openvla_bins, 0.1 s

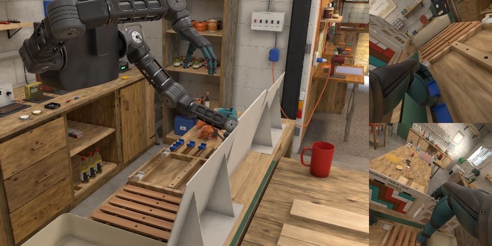R 51 -190 1282, -2 93 35, 81 22 -54, 96, tips 15 -12 123, 21 106 124, 4 106 125, -13 107 122. L 153 230 1645, -6 96 27, 41 -22 88, 42, tips 14 -18 124, 24 -74 125, 6 -75 125, -10 -43 56. Base. Camera 866, 2 -93 -35

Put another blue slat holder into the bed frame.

128 128 128 128 128 128 255 128 128 128 128 128 128 128 128 128 128 128 128 128 129 128 128 128 128 72 127 137 130 129 124 130 128 124 130 128 128 128 128 128 128
